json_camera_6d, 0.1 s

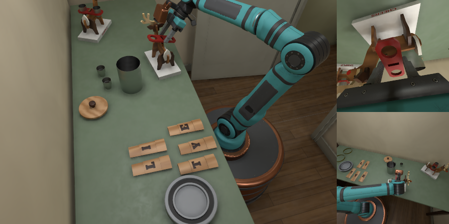R -21 -369 1219, -57 67 48, 37 73 -57, 51. Camera 894, 0 -62 -78
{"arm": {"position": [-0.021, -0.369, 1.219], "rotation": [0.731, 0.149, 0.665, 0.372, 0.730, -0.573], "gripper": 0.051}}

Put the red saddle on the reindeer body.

{"arm": {"position": [-0.021, -0.365, 1.222], "rotation": [0.732, 0.149, 0.665, 0.373, 0.730, -0.573], "gripper": 0.041}}
